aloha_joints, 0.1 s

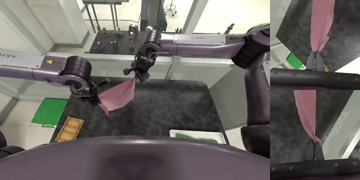R joints 97 23 -104 98 -64 -8 42, 523 -10 1130, 27 18 -95, 80 51 32, 3. L joints 115 45 -124 137 -77 -15 120, 378 217 1129, 27 18 -95, -80 -50 -32, 2. Torso joints 926. Base. Head 0 58. Camera 126 1 1622, 53 0 -85, 0 -100 0
[2.015, 0.793, -2.158, 2.385, -1.340, -0.260, 2.089, 0.02, 1.698, 0.406, -1.813, 1.713, -1.118, -0.133, 0.730, 0.02, 0.926, 0.000, 0.000, 0.000, 0.000, 1.011]

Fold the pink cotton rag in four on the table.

[2.016, 0.792, -2.161, 2.383, -1.357, -0.268, 2.133, 0.00, 1.694, 0.379, -1.814, 1.657, -1.091, -0.122, 0.664, 0.05, 0.926, 0.000, 0.000, 0.000, 0.001, 1.011]
